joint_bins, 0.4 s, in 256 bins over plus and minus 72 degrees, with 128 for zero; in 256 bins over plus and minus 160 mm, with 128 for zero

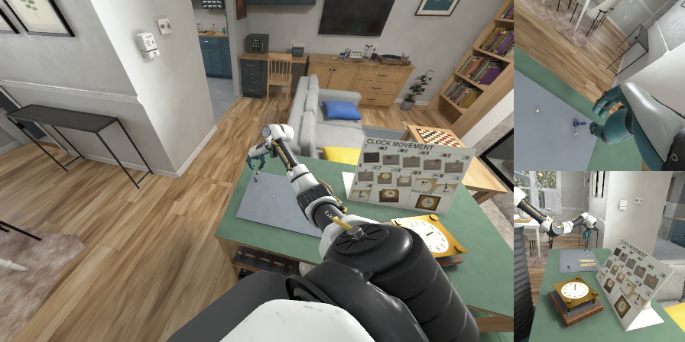R joints 32 32 74 56 -84 -48, 544 -395 109, 0 0 -100, 74 67 0, 16, tips 15 32 124, 24 63 125, 6 63 125, -10 40 66, -21 39 60. Torso joints 444. Base. Head -35 46. Camera 58 -52 698, 57 -40 -72, -58 -81 0

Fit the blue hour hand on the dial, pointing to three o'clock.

125 124 119 126 137 120 44 128 124 129 128 129 128 128 128 129 128 128 129 128 128 129 128 128 128 128 128 128
